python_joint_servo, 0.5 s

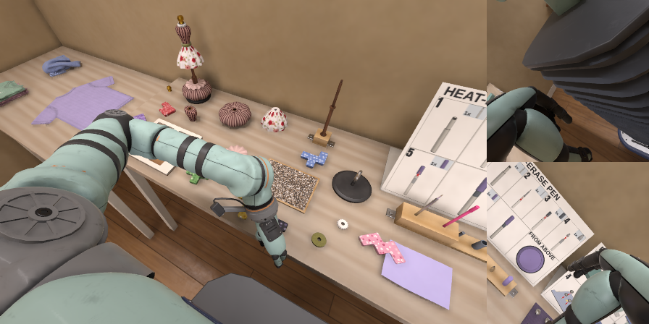R joints -12 89 39 100 116 -90 34, 399 -526 306, 0 0 -100, 100 0 0, 81, tips 13 -10 103, 18 89 104, 3 89 105. L joints 53 54 -71 130 103 -66 -23, 245 72 52, 0 0 -100, 48 88 -1, 24, tips 13 -14 105, 13 -65 105, 5 -37 62. Torso joints 294. Base. Head 29 48. Camera 99 37 566, 53 33 -78, 48 -87 -4
right.servo_j([-0.211, 1.554, 0.674, 1.752, 2.028, -1.573, 0.586])
right.gripper.move(0.081)
right.move_thumb(0.013, -0.010, 0.103)
right.move_index(0.018, 0.089, 0.104)
right.move_middle(0.003, 0.089, 0.105)
left.servo_j([0.922, 0.947, -1.238, 2.269, 1.801, -1.159, -0.402])
left.gripper.move(0.024)
left.move_thumb(0.013, -0.014, 0.105)
left.move_index(0.013, -0.065, 0.105)
left.move_middle(0.005, -0.037, 0.062)
torso.move(0.294)
base.move(0.000, 0.000, 0.000)
head.move(0.506, 0.838)

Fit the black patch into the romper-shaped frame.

right.servo_j([-0.211, 1.555, 0.674, 1.753, 2.028, -1.573, 0.587])
left.servo_j([0.917, 1.018, -1.188, 2.227, 1.838, -1.116, -0.405])
left.move_middle(0.005, -0.037, 0.063)
